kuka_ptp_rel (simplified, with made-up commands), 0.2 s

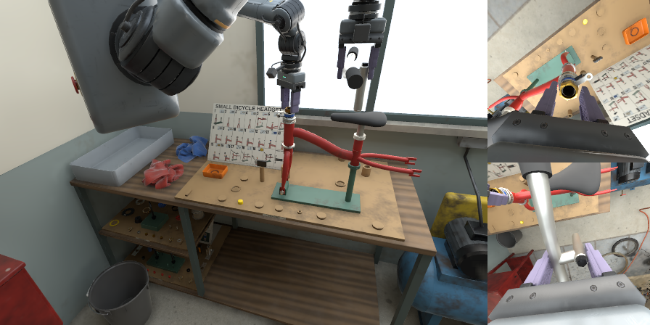R joints 137 30 -131 96 -73 38 -73, 515 -240 539, 0 0 -100, 64 -77 1, 61. L joints 106 5 -109 82 -75 19 163, 509 2 389, 0 0 -100, 6 100 0, 43. Torso joints 522. Base. Camera -79 -694 698, 42 75 -50, 85 -52 -6

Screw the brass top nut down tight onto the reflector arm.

R: GRIP(51.0)
L: PTP_REL {A1 0.06, A2 0.01, A3 -0.14, A4 0.21, A5 0.20, A6 0.01, A7 0.37}
